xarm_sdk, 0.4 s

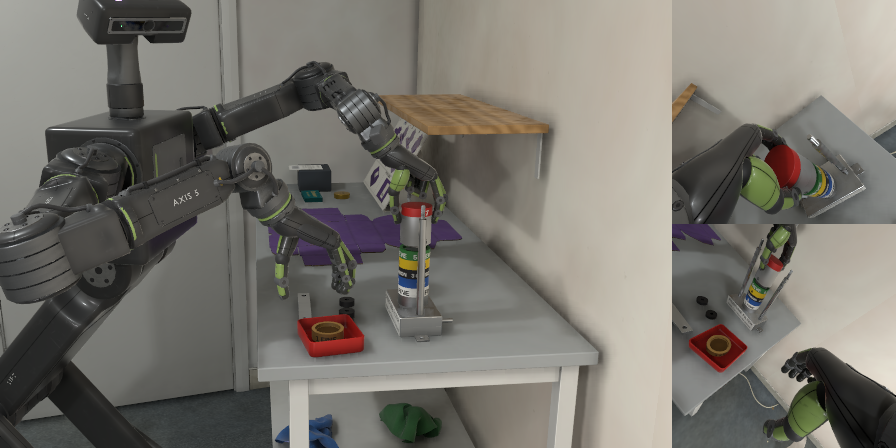R 410 -249 171, 1 0 -100, 86 52 1, 71, tips 15 4 124, 21 90 126, 4 90 125, -12 90 122, -27 90 109. L 555 48 211, 1 1 -100, -97 -25 -1, 50, tips 16 -14 125, 24 -79 125, 6 -79 125, -11 -43 56, -22 -42 51. Base. Camera 598 -1274 558, -14 95 -27, 99 15 0
right.set_servo_cartesian([410.1, -248.6, 171.3, 179.5, 0.0, 121.2])
right.set_gripper_position(628)
right.move_thumb(15.0, 3.9, 124.3)
right.move_index(21.3, 89.6, 125.5)
right.move_middle(3.8, 90.0, 125.4)
right.move_ring(-12.1, 90.4, 121.8)
right.move_little(-27.3, 90.4, 108.8)
left.set_servo_cartesian([554.7, 47.9, 210.6, -179.3, 0.1, -75.5])
left.set_gripper_position(445)
left.move_thumb(15.6, -13.8, 124.6)
left.move_index(24.0, -79.1, 125.5)
left.move_middle(6.5, -79.1, 125.3)
left.move_ring(-10.6, -43.3, 55.5)
left.move_little(-22.2, -42.2, 50.5)
base.move(0.0, 0.0, 0.0)

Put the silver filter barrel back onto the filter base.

right.set_servo_cartesian([410.2, -248.5, 171.2, 179.5, 0.0, 121.2])
right.move_thumb(15.3, 4.1, 124.5)
right.move_index(21.3, 89.8, 125.5)
right.move_middle(3.8, 90.2, 125.4)
right.move_ring(-12.1, 90.8, 121.8)
right.move_little(-27.6, 92.0, 109.1)
left.set_servo_cartesian([554.5, 48.1, 201.2, -179.4, 0.2, -75.0])
left.set_gripper_position(313)
left.move_thumb(17.1, -36.5, 120.5)
left.move_index(22.6, -67.7, 123.3)
left.move_middle(6.3, -66.6, 122.2)
left.move_ring(-10.8, -43.6, 55.4)
left.move_little(-21.8, -42.2, 50.5)
base.move(0.2, 0.0, 0.0)
